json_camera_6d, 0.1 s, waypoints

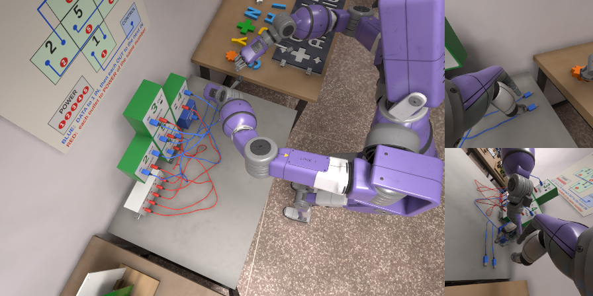R 72 -324 1069, -46 23 86, -66 56 -50, 13, tips 15 27 124, 15 66 125, 7 44 74, -10 40 66. L -18 -240 1156, 22 -7 97, 92 36 -18, 13, tips 15 -27 125, 15 -67 126, 7 -43 74, -10 -40 66. Base. Camera 1094, -1 -36 -93
{"right": {"position": [0.072, -0.324, 1.069], "rotation": [0.596, 0.797, 0.101, -0.661, 0.558, -0.502], "gripper": 0.013, "thumb": [0.015, 0.027, 0.124], "index": [0.015, 0.066, 0.125], "middle": [0.007, 0.044, 0.074], "ring": [-0.010, 0.040, 0.066]}, "left": {"position": [-0.018, -0.240, 1.156], "rotation": [0.336, -0.931, -0.141, 0.917, 0.358, -0.178], "gripper": 0.013, "thumb": [0.015, -0.027, 0.125], "index": [0.015, -0.067, 0.126], "middle": [0.007, -0.043, 0.074], "ring": [-0.010, -0.040, 0.066]}, "base": [0.000, 0.000, 0.000]}

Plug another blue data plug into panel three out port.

{"right": {"position": [0.073, -0.332, 1.080], "rotation": [0.575, 0.817, 0.037, -0.726, 0.531, -0.438], "gripper": 0.013, "thumb": [0.015, 0.027, 0.124], "index": [0.015, 0.067, 0.125], "middle": [0.007, 0.043, 0.074], "ring": [-0.010, 0.040, 0.066]}, "left": {"position": [-0.016, -0.242, 1.182], "rotation": [0.280, -0.943, -0.182, 0.947, 0.302, -0.108], "gripper": 0.013, "thumb": [0.015, -0.027, 0.125], "index": [0.015, -0.067, 0.126], "middle": [0.007, -0.043, 0.075], "ring": [-0.010, -0.041, 0.066]}, "base": [0.000, 0.000, 0.000]}
